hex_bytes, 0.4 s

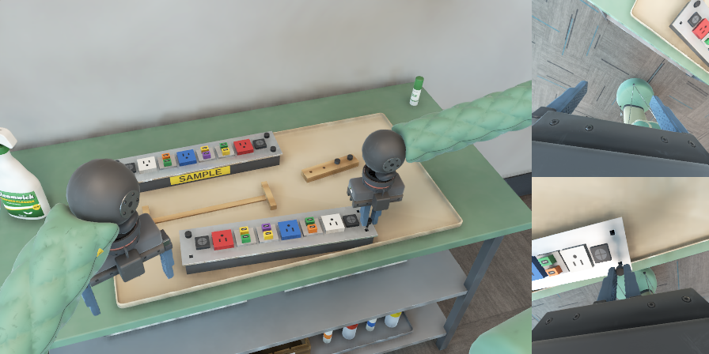R 245 914 794, 0 100 0, 98 0 20, 14. L -199 691 459, 0 100 0, 83 0 55, 110. Camera 1004, 1 70 71, 100 -1 0

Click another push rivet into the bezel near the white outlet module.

7F880082F800800800FFF7FE8037FE800800800000
